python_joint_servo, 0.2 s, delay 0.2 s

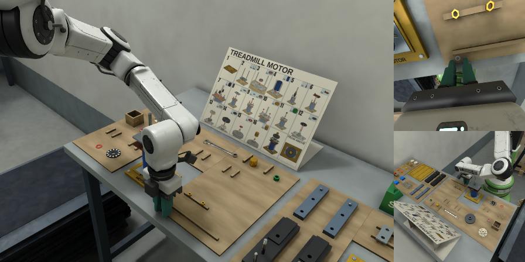R joints -35 68 126 121 -51 -74 81, 539 -132 15, 0 0 -100, 1 -100 0, 19. Torso joints 520. Base. Camera 112 -620 686, 63 56 -55, 68 -73 3
arm.servo_j([-0.616, 1.181, 2.207, 2.106, -0.886, -1.285, 1.414])
arm.gripper.move(0.019)
torso.move(0.520)
base.move(0.000, 0.000, 0.000)

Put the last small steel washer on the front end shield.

arm.servo_j([-0.615, 1.189, 2.199, 2.113, -0.896, -1.290, 1.414])
arm.gripper.move(0.024)
